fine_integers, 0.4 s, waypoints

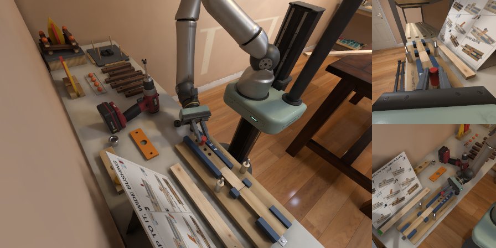R 427 96 81, 28 92 -29, 96 -29 1, 21. Base. Camera 767 381 588, -46 -52 -71, -80 60 8
42659,9611,8102,-16614,-12459,-12511,2052,0,0,0

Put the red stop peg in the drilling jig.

42544,9160,7695,-15638,-11691,-13292,1131,-3,60,1
